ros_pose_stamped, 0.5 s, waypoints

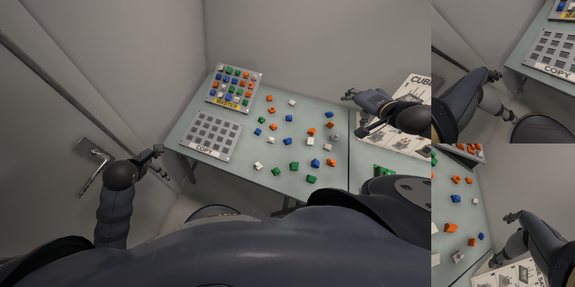R 411 -593 198, 28 -45 -85, 96 18 22, 96, tips 15 -12 123, 23 106 124, 6 106 125, -10 40 67, -21 39 60. L 355 154 93, -5 -32 -94, -91 -37 17, 96, tips 15 12 123, 21 -106 124, 4 -106 125, -13 -107 122, -28 -104 102. Base. Camera 114 -11 652, 47 -8 -88, -17 -99 0
right_pose: {position: {x: 0.4107, y: -0.5931, z: 0.1980}, orientation: {x: 0.636, y: 0.721, z: -0.080, w: 0.262}}
right_gripper: {position: 0.0960}
right_thumb: {thumb_x: 0.0150, thumb_y: -0.0123, thumb_z: 0.1230}
right_index: {index_x: 0.0233, index_y: 0.1055, index_z: 0.1243}
right_middle: {middle_x: 0.0059, middle_y: 0.1062, middle_z: 0.1253}
right_ring: {ring_x: -0.0096, ring_y: 0.0399, ring_z: 0.0665}
right_little: {little_x: -0.0210, little_y: 0.0387, little_z: 0.0602}
left_pose: {position: {x: 0.3548, y: 0.1538, z: 0.0927}, orientation: {x: 0.824, y: -0.543, z: 0.070, w: 0.150}}
left_gripper: {position: 0.0960}
left_thumb: {thumb_x: 0.0150, thumb_y: 0.0120, thumb_z: 0.1231}
left_index: {index_x: 0.0211, index_y: -0.1057, index_z: 0.1242}
left_middle: {middle_x: 0.0040, middle_y: -0.1062, middle_z: 0.1253}
left_ring: {ring_x: -0.0126, ring_y: -0.1069, ring_z: 0.1215}
left_little: {little_x: -0.0282, little_y: -0.1044, little_z: 0.1022}
base: {forward: 0.0000, left: 0.0000, turn_left: 0.000}

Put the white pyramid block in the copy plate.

right_pose: {position: {x: 0.3648, y: -0.5563, z: 0.1305}, orientation: {x: 0.865, y: 0.500, z: -0.004, w: 0.032}}
right_thumb: {thumb_x: 0.0149, thumb_y: -0.0119, thumb_z: 0.1231}
right_ring: {ring_x: -0.0100, ring_y: 0.0399, ring_z: 0.0672}
right_little: {little_x: -0.0208, little_y: 0.0387, little_z: 0.0600}
left_pose: {position: {x: 0.3552, y: 0.1540, z: 0.0930}, orientation: {x: 0.824, y: -0.542, z: 0.070, w: 0.150}}
base: {forward: -0.0002, left: 0.0000, turn_left: 0.000}
